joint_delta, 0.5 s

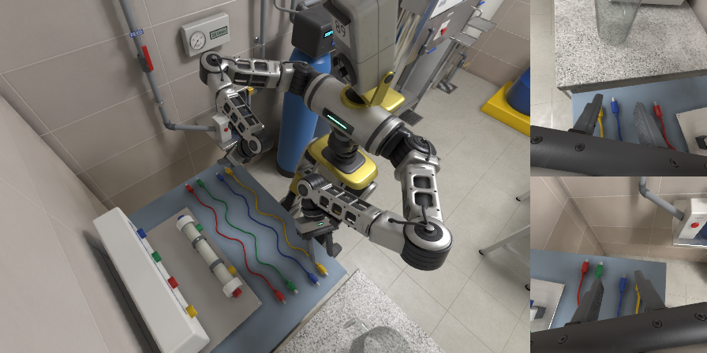R joints 104 36 -113 126 -106 111 158, 378 -240 154, 25 -63 -73, -94 -35 -2, 46. L joints 103 34 -112 126 -106 111 157, 379 229 154, 26 62 -74, 93 -37 2, 46. Torso joints 453. Base. Camera 693 303 911, -40 -42 -82, -76 65 4

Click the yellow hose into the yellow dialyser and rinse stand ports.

R444487415462510436641500 L445481413463511438642500 B500500500
